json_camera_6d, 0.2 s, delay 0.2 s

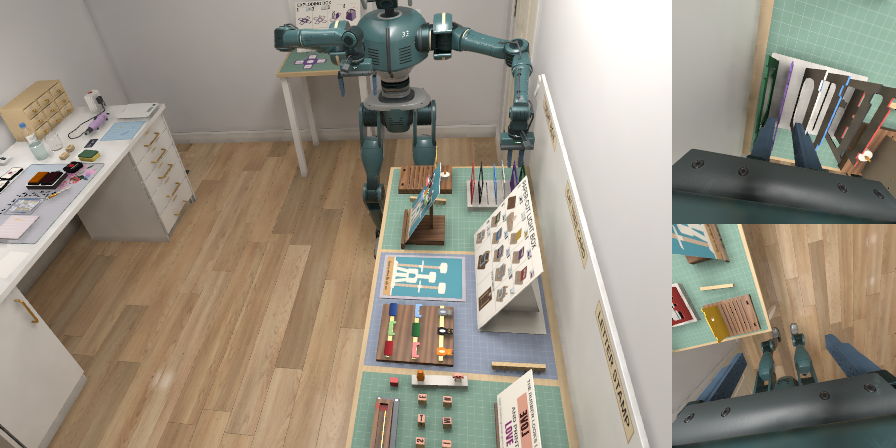R 86 -492 1906, 13 75 65, -98 -1 22, 110. L 653 -222 1869, 13 75 65, -98 -1 21, 25. Base. Camera 1283, -13 -75 -65
{"right": {"position": [0.086, -0.492, 1.906], "rotation": [-0.171, 0.660, -0.731, -0.976, -0.013, 0.217], "gripper": 0.110}, "left": {"position": [0.653, -0.222, 1.869], "rotation": [-0.163, 0.664, -0.729, -0.977, -0.009, 0.211], "gripper": 0.025}, "base": [0.000, 0.000, 0.000]}

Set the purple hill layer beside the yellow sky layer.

{"right": {"position": [0.086, -0.492, 1.906], "rotation": [-0.171, 0.660, -0.731, -0.976, -0.013, 0.217], "gripper": 0.110}, "left": {"position": [0.656, -0.204, 1.885], "rotation": [-0.164, 0.661, -0.733, -0.979, -0.019, 0.202], "gripper": 0.025}, "base": [0.000, 0.000, 0.000]}
